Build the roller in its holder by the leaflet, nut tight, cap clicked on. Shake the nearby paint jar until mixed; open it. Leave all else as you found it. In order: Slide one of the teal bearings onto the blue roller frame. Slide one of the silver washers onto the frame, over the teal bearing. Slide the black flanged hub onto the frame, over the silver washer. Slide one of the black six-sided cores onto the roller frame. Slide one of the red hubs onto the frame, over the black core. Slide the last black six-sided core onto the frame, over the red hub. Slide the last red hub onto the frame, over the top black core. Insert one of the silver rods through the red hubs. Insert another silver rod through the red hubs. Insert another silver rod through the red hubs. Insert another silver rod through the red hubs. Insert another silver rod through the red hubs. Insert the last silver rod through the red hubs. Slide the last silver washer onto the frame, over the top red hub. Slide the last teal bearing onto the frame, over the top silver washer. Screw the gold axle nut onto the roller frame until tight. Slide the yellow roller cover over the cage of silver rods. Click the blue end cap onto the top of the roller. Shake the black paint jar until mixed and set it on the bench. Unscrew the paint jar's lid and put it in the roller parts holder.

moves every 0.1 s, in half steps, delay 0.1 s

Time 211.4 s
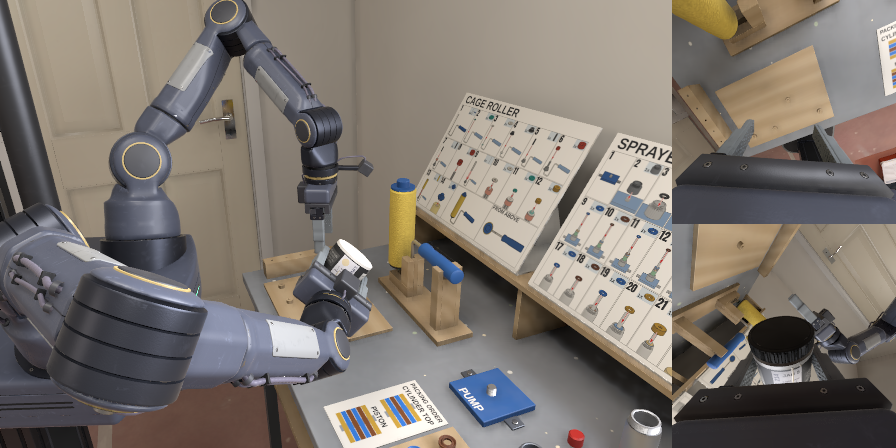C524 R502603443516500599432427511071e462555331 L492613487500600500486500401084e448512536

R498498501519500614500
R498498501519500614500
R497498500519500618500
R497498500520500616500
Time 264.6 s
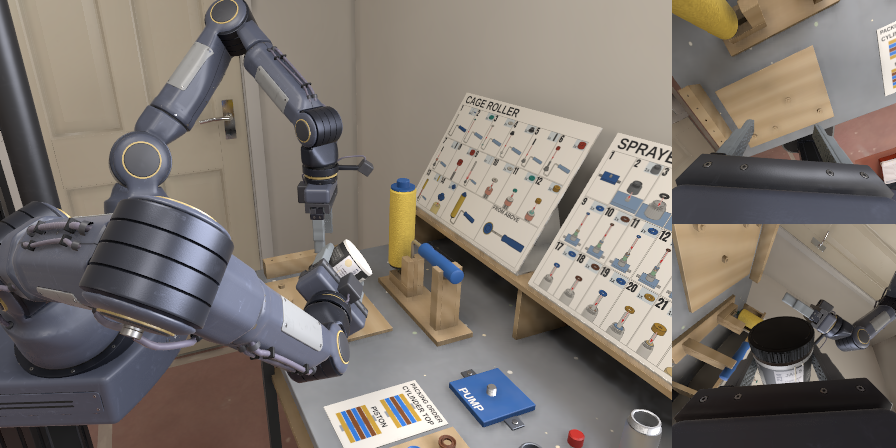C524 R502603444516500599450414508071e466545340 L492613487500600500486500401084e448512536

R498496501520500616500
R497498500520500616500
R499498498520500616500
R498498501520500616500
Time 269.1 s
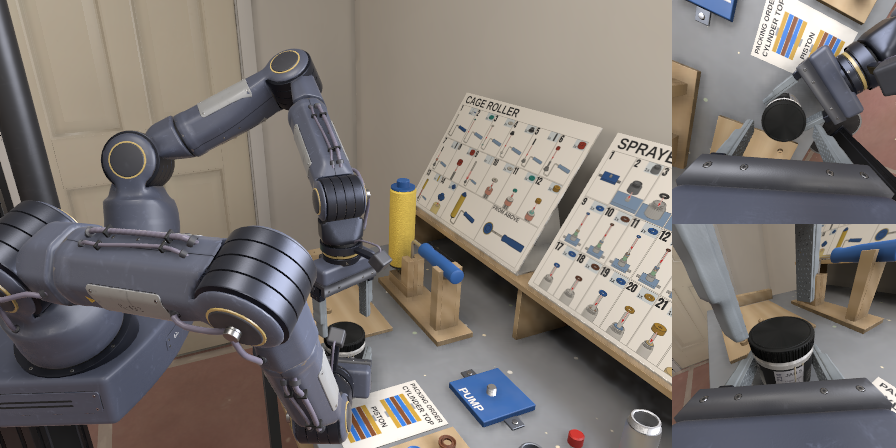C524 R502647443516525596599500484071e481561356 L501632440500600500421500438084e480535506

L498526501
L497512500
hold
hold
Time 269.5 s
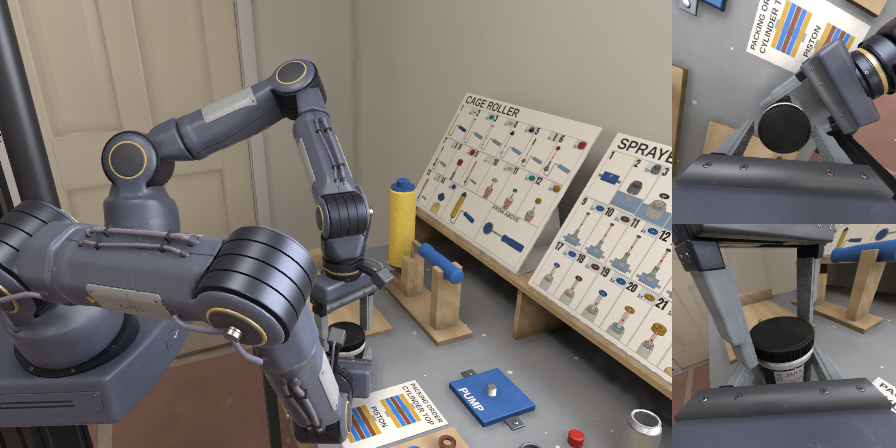C524 R502647443516525596599500484071e481561356 L502638440499600500422499438084e482540505

L498498501499500498476
hold
hold
hold
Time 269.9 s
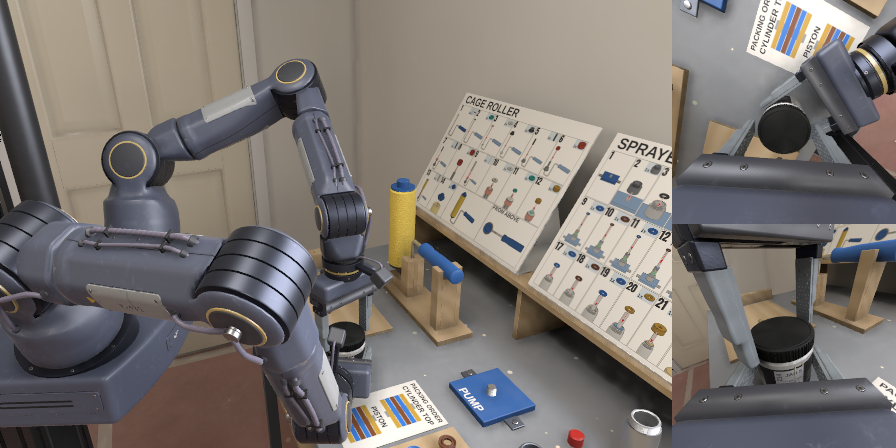C524 R502647443516525596599500484071e481561356 L502638440500600500422500438074e482540505

hold
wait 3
L500498503500482500500
L500498503500460500500
L500498503500434500500
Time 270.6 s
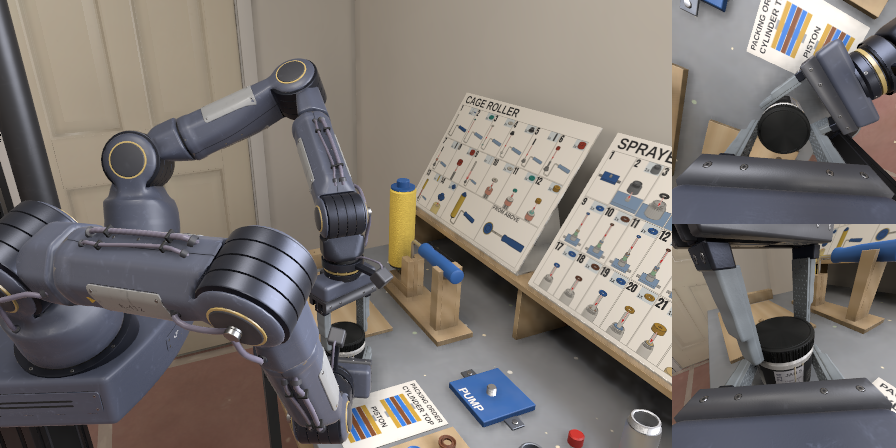C524 R502647444514525596599500486071e481561357 L501638440500600500423499436071e482540505

L500498503502416499500
L500498500501396502500
L500498500501384502500e495482482
L500498500500382500500
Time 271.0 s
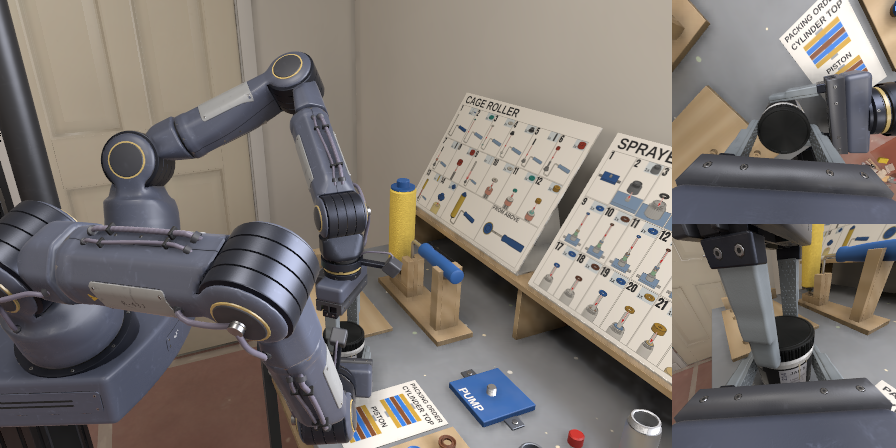C524 R502647444512525596599500488069e482561358 L501638440500600500468500405071e481536503

L499498498500386500500
L499498498501386502500
L499498498501386502500
L499498498500390500500
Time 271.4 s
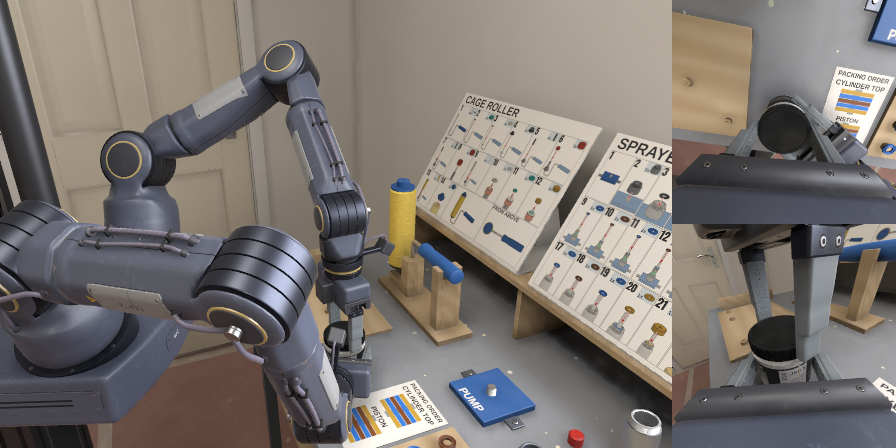C524 R502647444515525596599500484069e481561357 L502638441500600500552500415071e479530498

L499498498500388500500e491484477
L499498498500390500500
L499498498498388501500
L499498498498390501500
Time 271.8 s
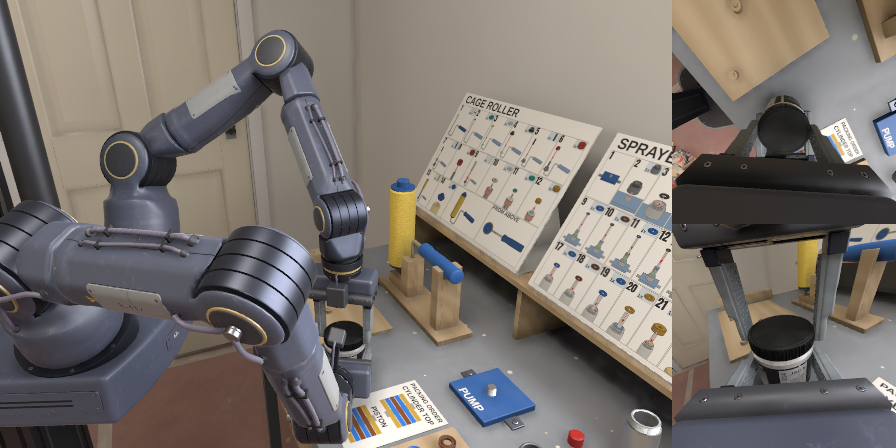C524 R502647444515525596599500484069e481561357 L502638441500600500598500482071e476526492

L499498498500386500500
L499498498500388500500
L499498498498388501500
L500498500498390501500
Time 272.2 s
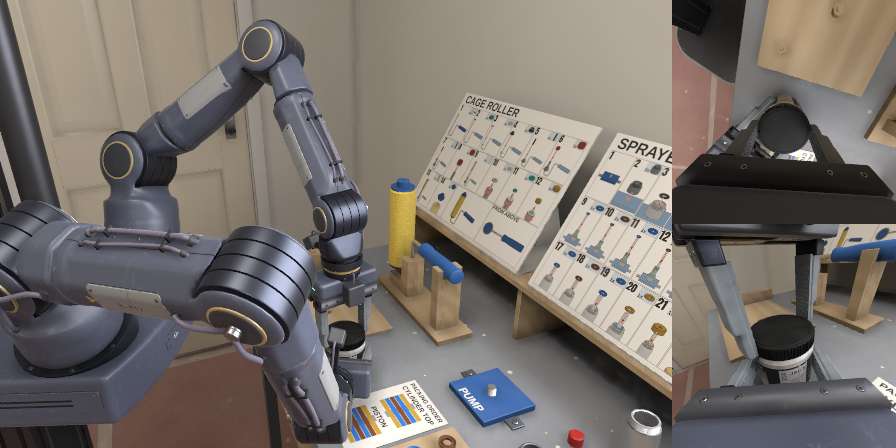C524 R502647443515525596599500484069e481561357 L501637441500600501579500561071e472521485

L500498500500388500500
L500498500500390500500
L500498500500386500500
L500498500500388500500
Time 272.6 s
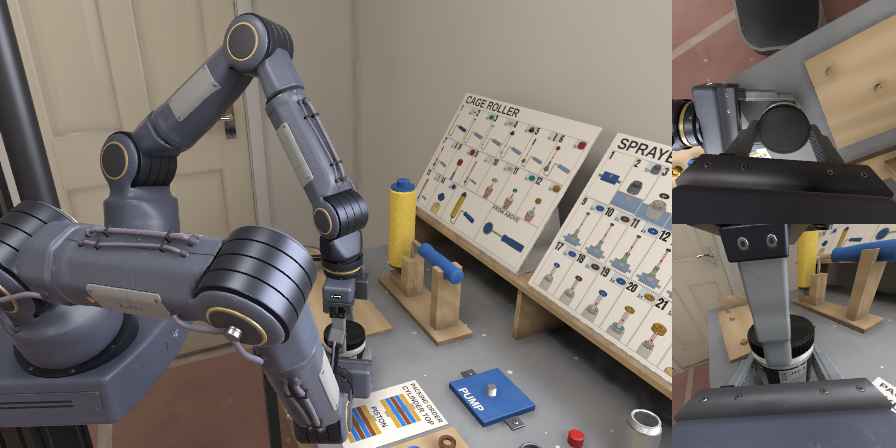C524 R502647443515525596599500484069e481561357 L501637440500600501508499600071e468517476

L500498500499388498500
L501498502499388498500e483494468
L501498502500390500500
L501498502500388500500
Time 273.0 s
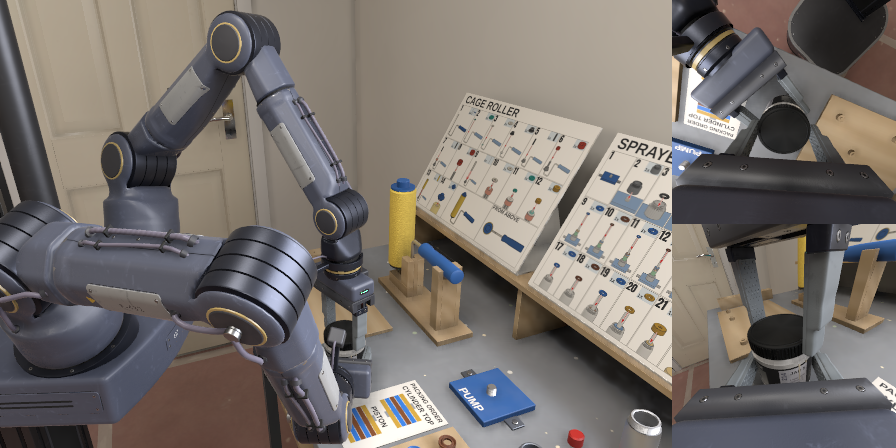C524 R502647443515525596599500484069e481561357 L501637440499600500431499573071e464516468

L500498503500390500500
L500498503502390499500
L500498503502386499500
L500498503502388499500
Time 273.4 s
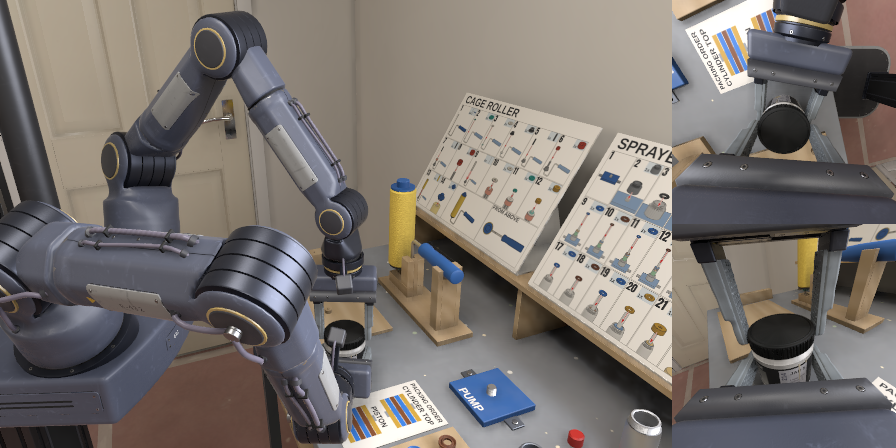C524 R502647443515525596599500484069e481561357 L502637440499600500400499497071e459515460

L500498503502390499500
L498498501502388499500
L497498502502396499500e469520441
L497496502500434500500e472518449
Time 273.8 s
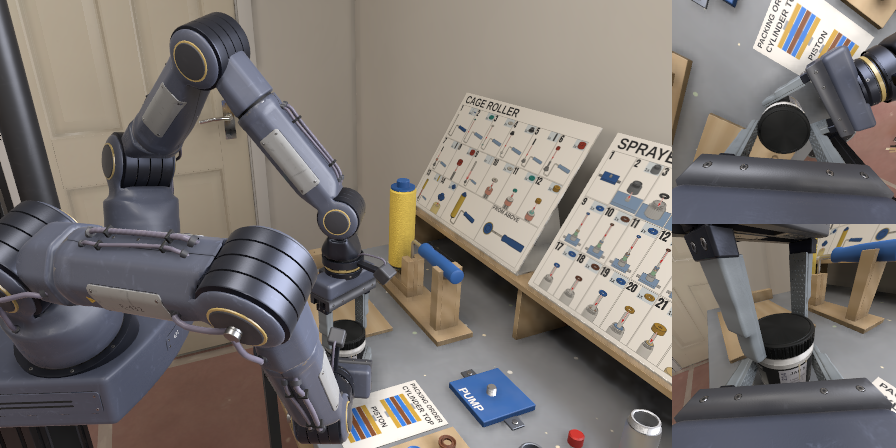C524 R502647443515525596599500484069e481561357 L502637440500600500436500424071e454517450

L498496501500478500500
hold
hold
L497498502
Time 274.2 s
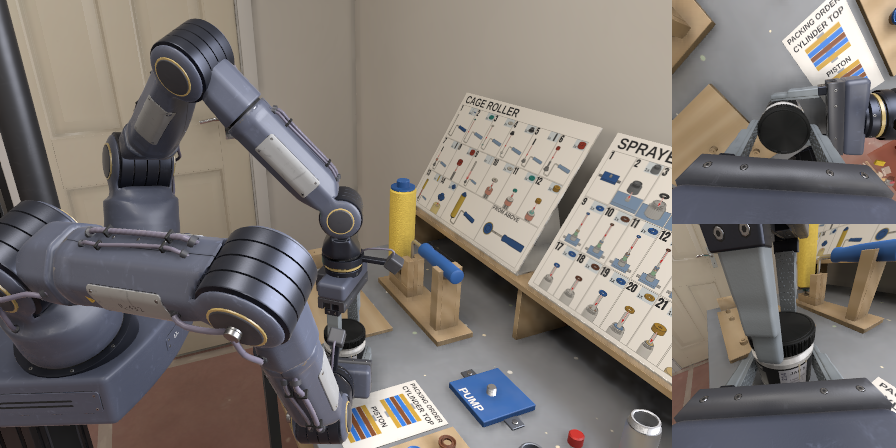C524 R502647443516525596599500484069e481561356 L502636440500600500461500408071e450519444

hold
L497494502
L499474506
L500454514500502500500
L504464548500504500500
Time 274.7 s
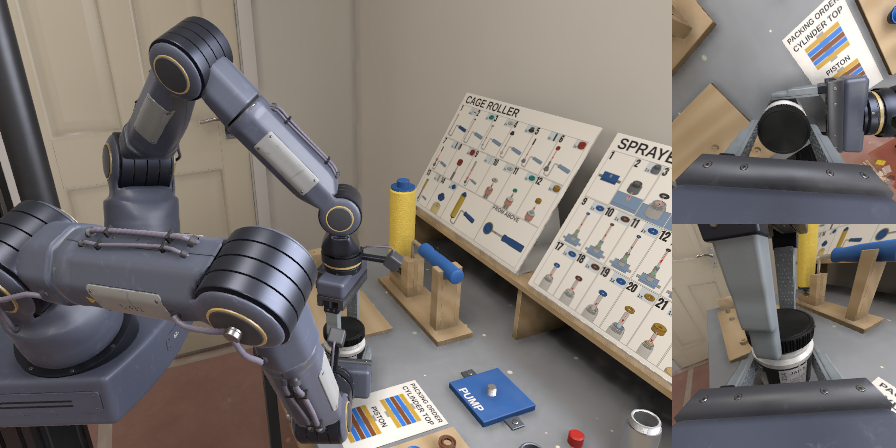C524 R502647443516525596599500484069e481561356 L502634441500600500460500408071e449517444

L510488584500506500500
L513498603500508500500
L513502606500508500500
L510512595500506500500
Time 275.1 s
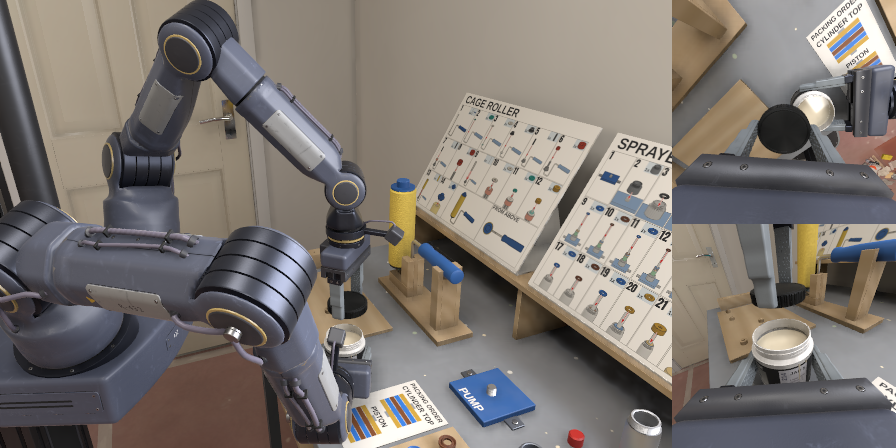C524 R502647443516525596599500484069e481561356 L504630456500600500456500410071e452512454

L509526582500506500500
L505554553
L503578525
L500578507
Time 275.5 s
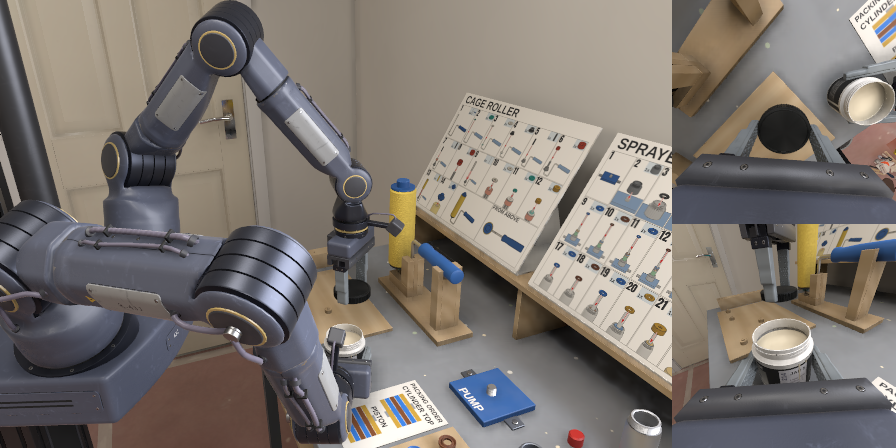C524 R502647443516525596599500484069e481561356 L506636473499600500453499412071e461514464

L498568504
L498546501
L497526500
L497512500
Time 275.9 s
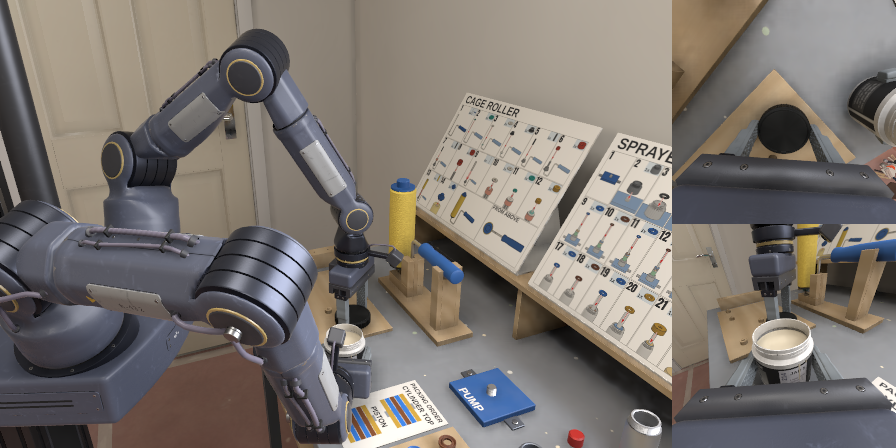C524 R502647443516525596599500484069e481561356 L506651473499600500453500412071e469524464

hold
hold
R497506500498500501531 L498504501500500500515
hold
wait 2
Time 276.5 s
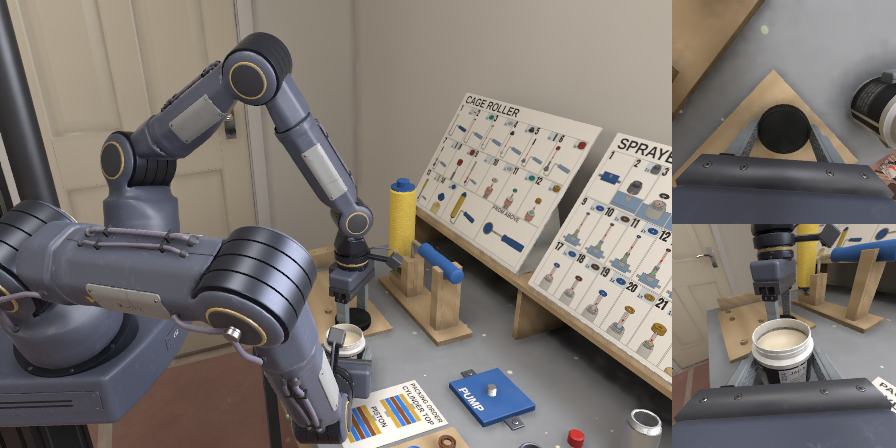C524 R502647443516525596599500484069e481561356 L506652473500600500453499412071e470525464

hold
L497500500
hold
hold
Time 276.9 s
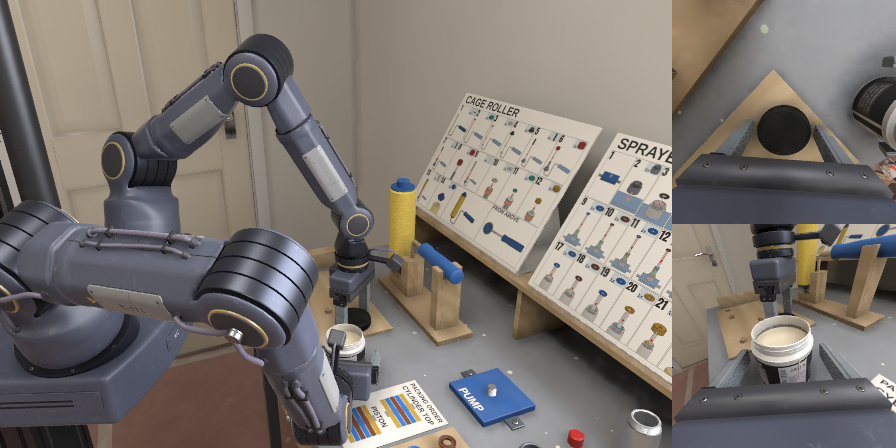C524 R502648443516526595599500484100e481562356 L506653473500600500453500412086e470525464

R495490486 L498476501
R492474461 L498434501
R489464442 L498404501
R487464436 L497398500
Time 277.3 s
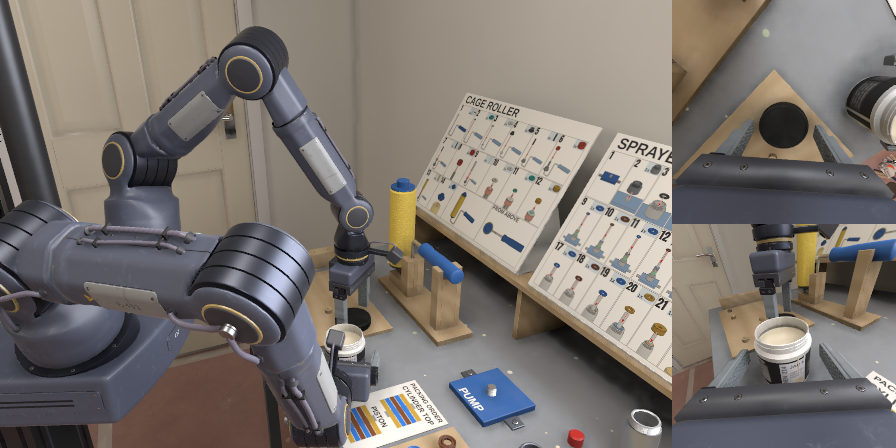C524 R501645439516526595599500484100e480558354 L506646473500600500453499412086e466521464

R488466438 L498400501
R490458444 L500398503
R491444460 L500424503
R495422482 L498464501
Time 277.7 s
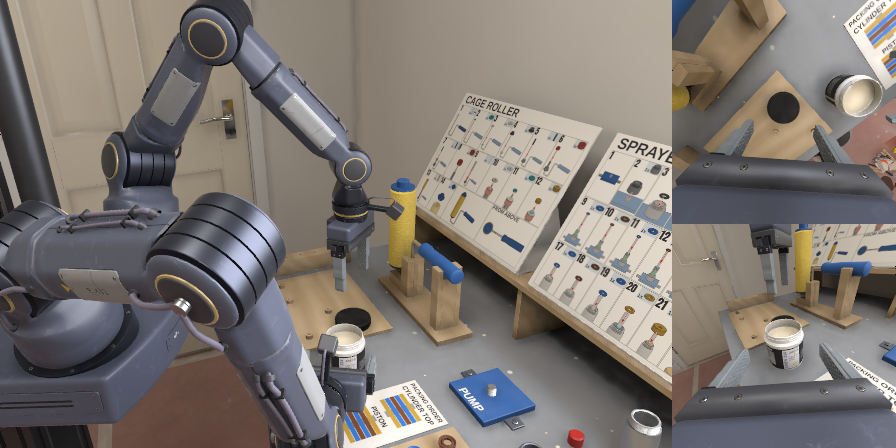C524 R499637426516526595599500484100e474548348 L506624473500600499453499412086e454508465

R498428497
R498464501
R498490501 L498500501
hold
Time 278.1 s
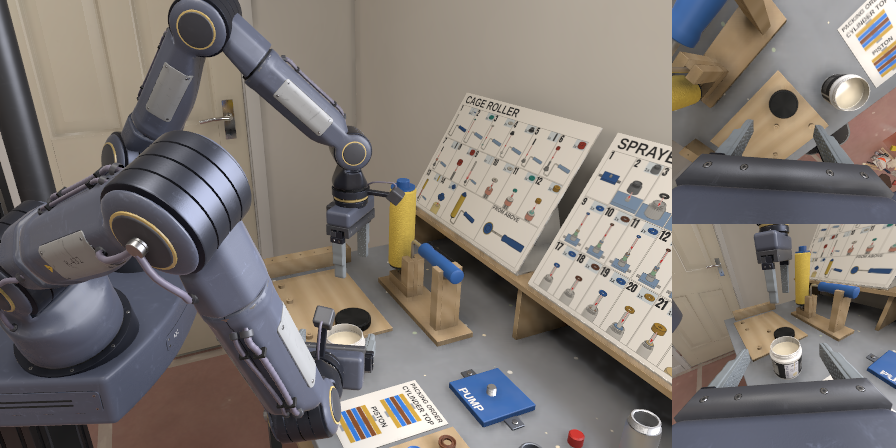C524 R499624423516526595599500484100e468536348 L506620473500600500453499412086e451506465

hold
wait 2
R500500503
hold
hold
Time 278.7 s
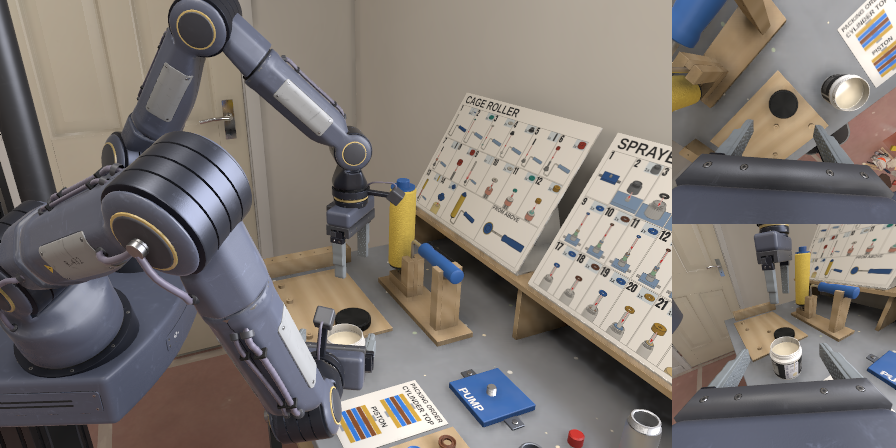C524 R499625423516526595599500484100e469536348 L506620473500600500453499412086e451506465

hold
hold
hold
hold
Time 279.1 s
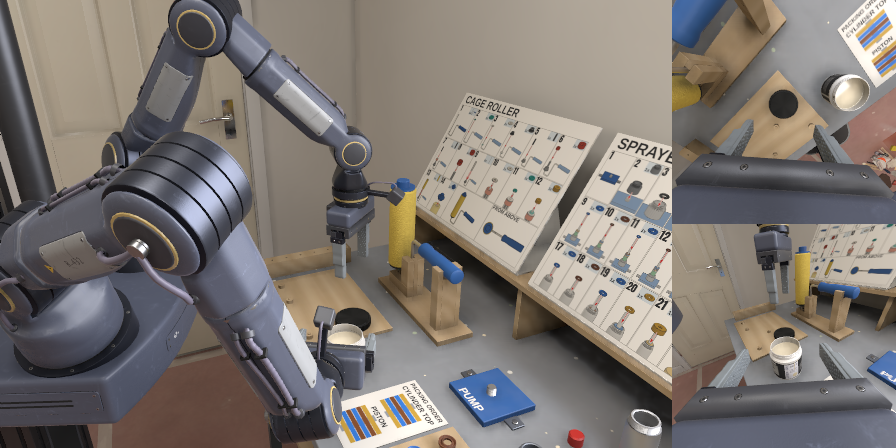C524 R499625423516526595599500484100e469536348 L506620473500600500453499412086e451506465

hold
hold
hold
hold
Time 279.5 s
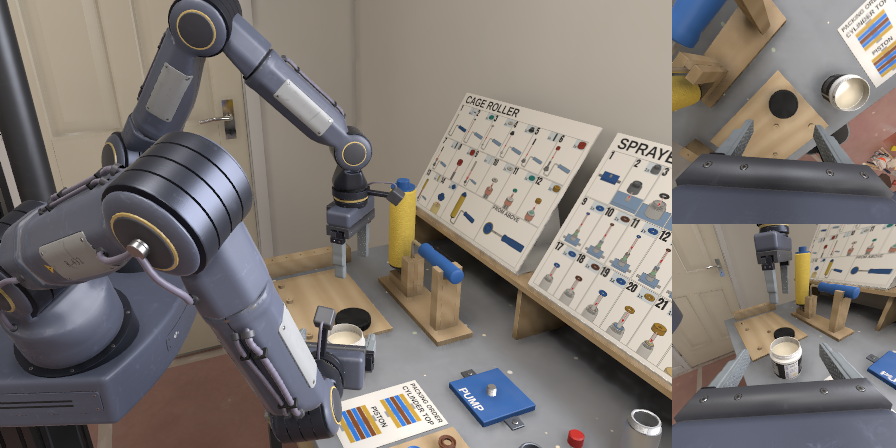C524 R499625423516526595599500484100e469536348 L506620473500600500453499412086e451506465

done
